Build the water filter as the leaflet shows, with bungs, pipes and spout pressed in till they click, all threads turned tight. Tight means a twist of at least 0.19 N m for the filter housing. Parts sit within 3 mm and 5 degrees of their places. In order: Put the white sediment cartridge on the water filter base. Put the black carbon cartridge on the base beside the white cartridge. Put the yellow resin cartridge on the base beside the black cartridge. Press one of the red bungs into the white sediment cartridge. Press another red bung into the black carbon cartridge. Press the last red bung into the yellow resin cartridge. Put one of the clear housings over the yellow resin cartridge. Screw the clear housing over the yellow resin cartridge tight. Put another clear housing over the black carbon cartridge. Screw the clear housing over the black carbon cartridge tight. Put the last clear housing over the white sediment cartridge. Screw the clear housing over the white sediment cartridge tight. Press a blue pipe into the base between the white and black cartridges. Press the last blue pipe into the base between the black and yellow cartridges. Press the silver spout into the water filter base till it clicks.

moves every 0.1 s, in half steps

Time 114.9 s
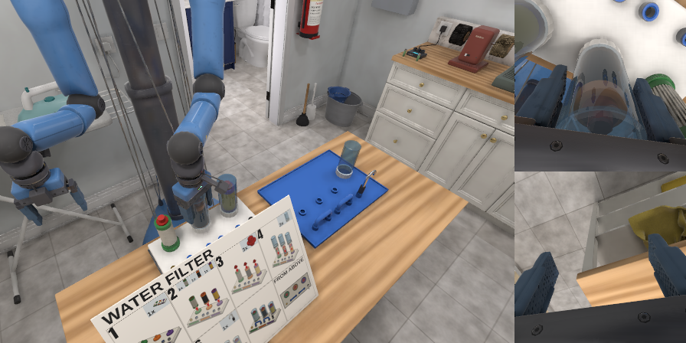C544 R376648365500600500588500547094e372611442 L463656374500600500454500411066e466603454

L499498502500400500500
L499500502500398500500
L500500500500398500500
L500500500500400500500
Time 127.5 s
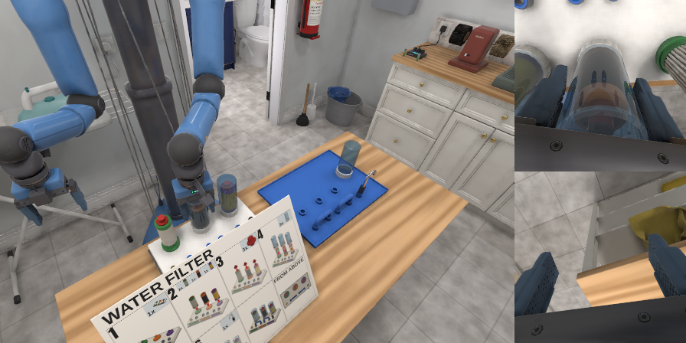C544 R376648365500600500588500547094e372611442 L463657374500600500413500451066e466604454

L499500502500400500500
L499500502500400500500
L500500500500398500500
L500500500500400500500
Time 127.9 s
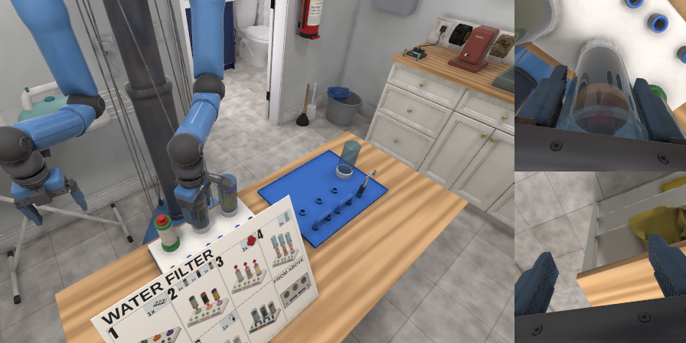C544 R376648365500600500588500547094e372611442 L463657374500600500472500404066e466604454

L500498500500400500500
L500500500500398500500
L500500500500398500500
L499500502500400500500
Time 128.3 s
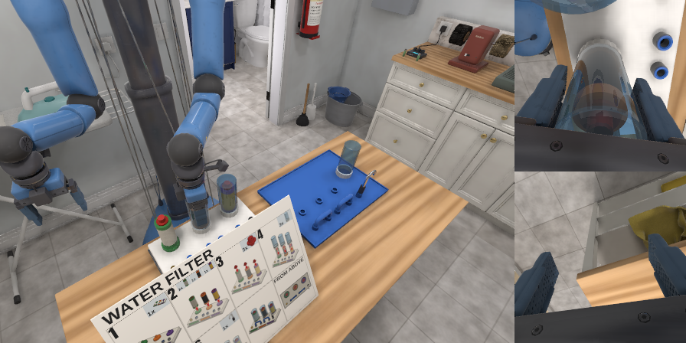C544 R376648365500600500588500547094e372611442 L463657374500600500547500412066e466604454

L499498502500398500500
L500498500500398500500
L500500500500400500500
L500500500500400500500
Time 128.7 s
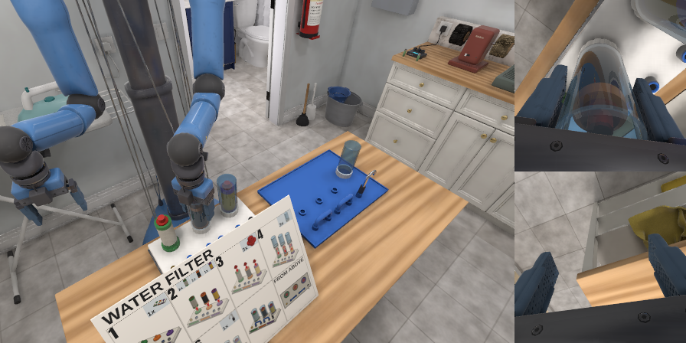C544 R376648365500600500588500547094e372611442 L463657374500600500596500471066e466604454

L500500500500398500500
L500500500500398500500
L500500500500400500500
L500498500500400500500
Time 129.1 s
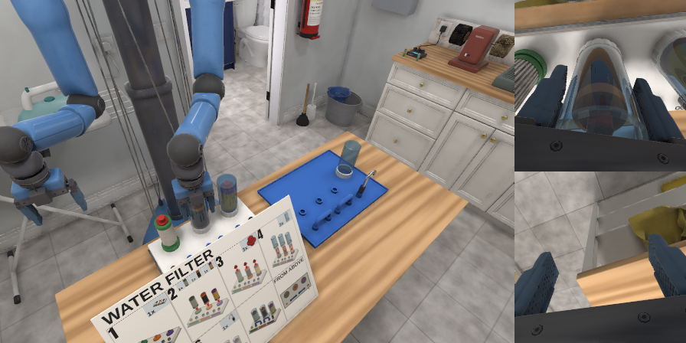C544 R376648365500600500588500547094e372611442 L463657374500600500588500547066e466603454

L500498500500398500500
L500500500500398500500
L499500502500400500500
L500500500500400500500
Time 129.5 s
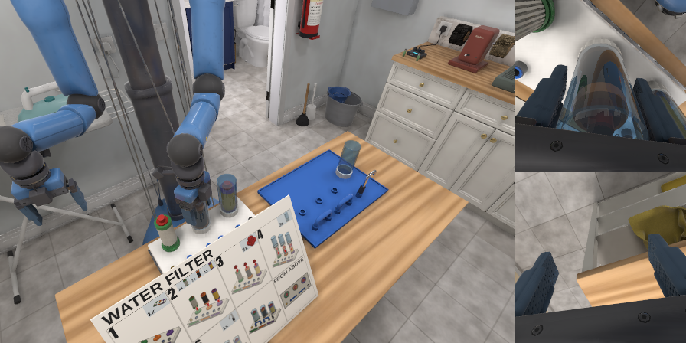C544 R376648365500600500588500547094e372611442 L463657374500600501530499595066e466603454

L500500500500398500500
L500498500498398499500
L499498502498400499500
L499500502500400500500
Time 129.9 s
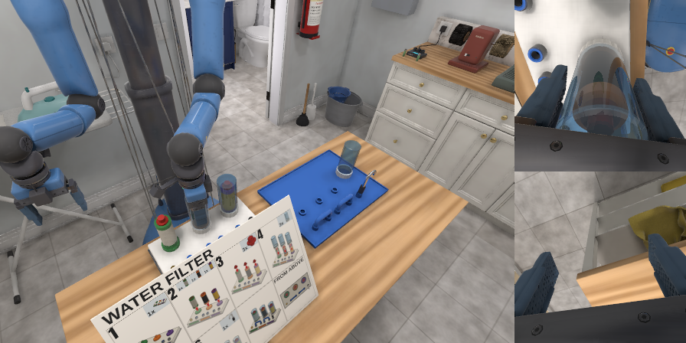C544 R376648365500600500588500547094e372611442 L463657374500600500454500589066e466604454

L500500500500398500500
L500500500500398500500
L500500500500406500500
L500500500500442500500
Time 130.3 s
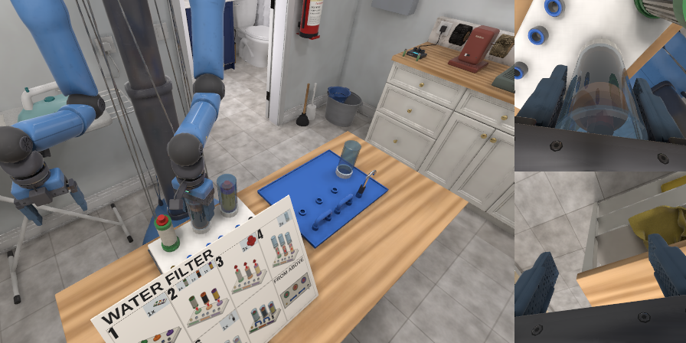C544 R376648365500600500588500547094e372611442 L463657375500600500405500532066e466604454

hold
hold
L500498500500500500486
hold
hold
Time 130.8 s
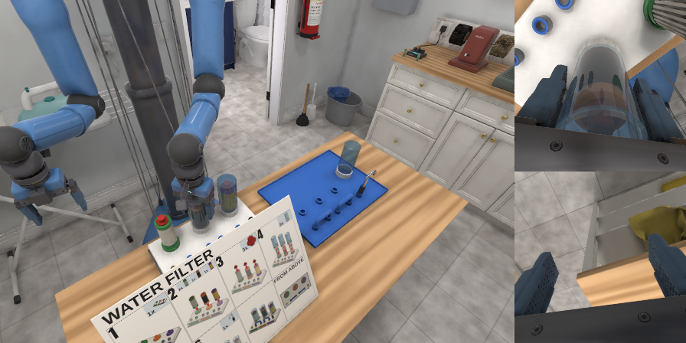C544 R376648365500600500588500547094e372611442 L463657374500600500403500524066e466603454

hold
hold
hold
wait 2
L500500500500544500500
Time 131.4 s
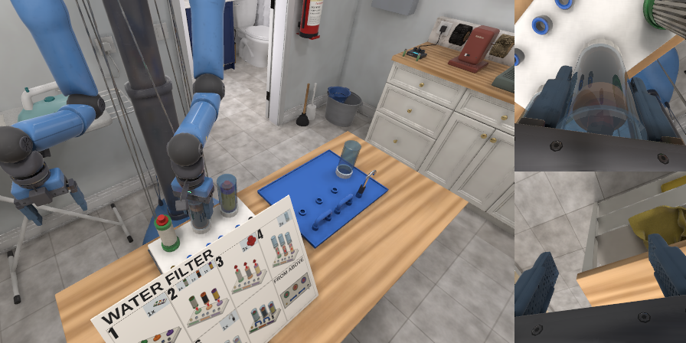C544 R376648365500600500588500547094e372611442 L463657374500600500403500524057e466603454

L500500500500588500500
L502500501500600500500
L502500501500600500500
L502500501500600500500
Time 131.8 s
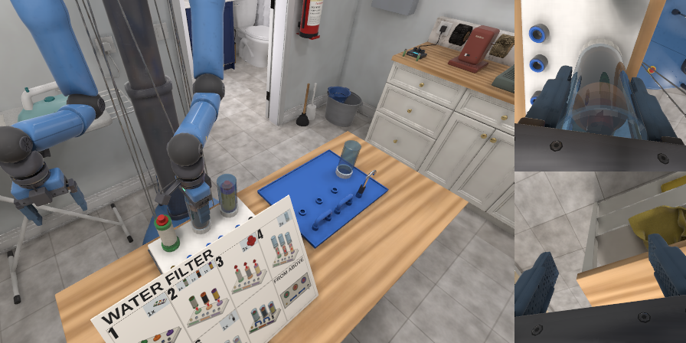C544 R376648365500600500588500547094e372611442 L463657374500600500443500582057e466604454

L502500501500600500500
L502500501500600500500
L502500501500600500500
L500500500500602500500
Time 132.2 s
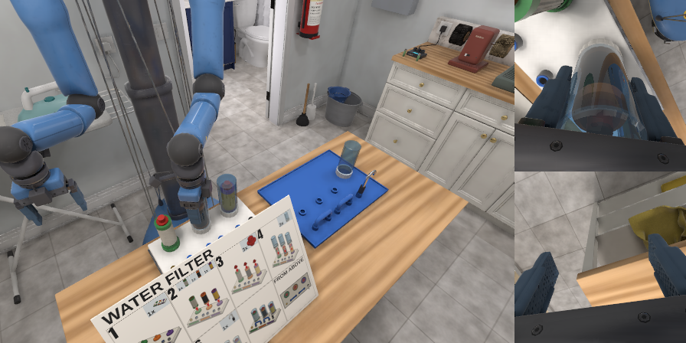C544 R376648365500600500588500547094e372611442 L463657374500600500516500599057e466604454

L502500501500602500500
L502500501500600500500
L502500501500600500500
L502500501500600500500
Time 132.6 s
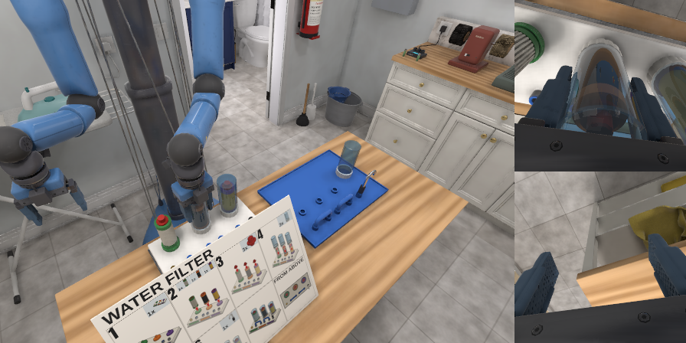C544 R376648365500600500588500547094e372611442 L463657374500600500581500559057e466604454

L502500501500602500500
L502500501500602500500
L500500500500600500500
L500500500500600500500
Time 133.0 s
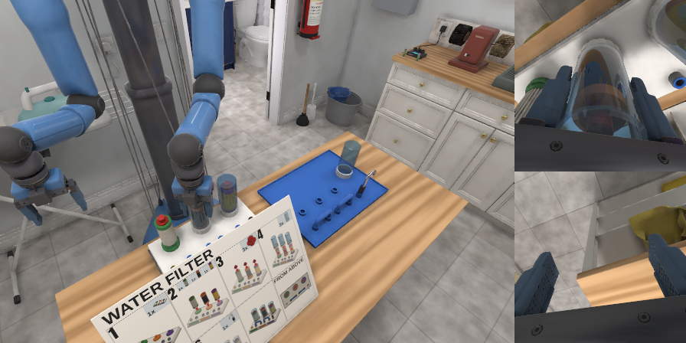C544 R376648365500600500588500547094e372611442 L463657375500600500599500485057e466604454

L500500500500602500500
L502500501500600500500
L502500501500600500500
L500502500500602500500
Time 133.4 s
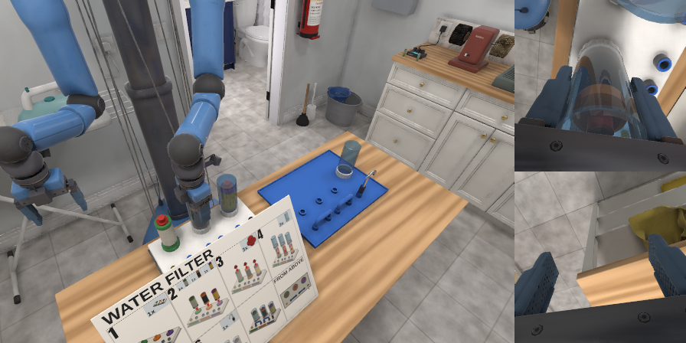C544 R376648365500600500588500547094e372611442 L463658374500600500560500420057e466604454

L500502500500600500500
L500500500500588500500
L500500500500576500500
L500500500500564500500
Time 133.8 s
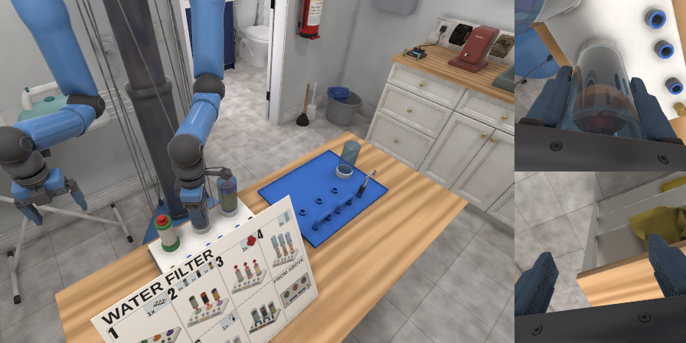C544 R376648365500600500588500547094e372611442 L463658374500600500497500400057e466604454

L500500500500554500500
L500500500500542500500
L500500500500530500500
L500500500500518500500
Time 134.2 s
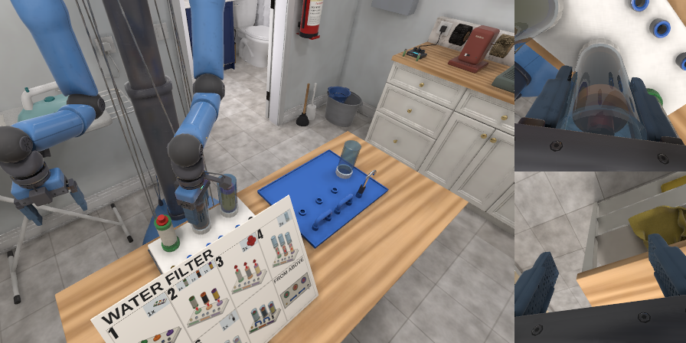C544 R376648365500600500588500547094e372611442 L463658374500600500470500405057e466604454

hold
hold
L502502501500514500513
hold
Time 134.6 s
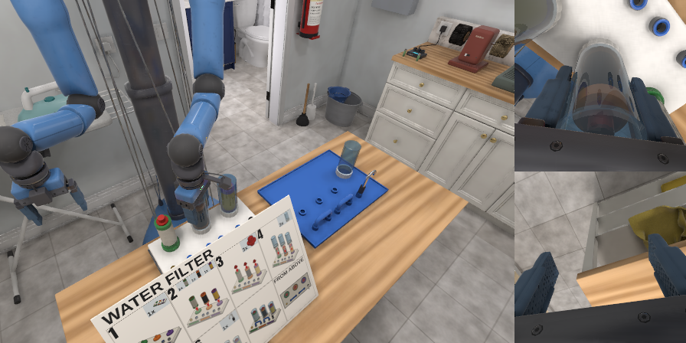C544 R376648365500600500588500547094e372611442 L463658374500600500467500406057e466604454

hold
hold
L500502500
hold
